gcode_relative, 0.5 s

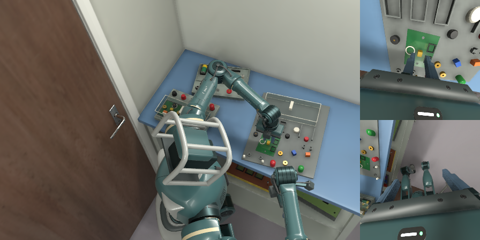R 334 -113 1103, 0 0 -100, 0 -100 0, 110. L 400 242 905, 0 0 -100, 81 -59 0, 25. Base. Camera 93 -585 2477, -4 55 -84, 98 -15 -15

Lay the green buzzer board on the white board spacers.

T2 G91 G1 X0.0 Y0.5 Z-24.3 A0.0 B0.0 C0.4 S25.0
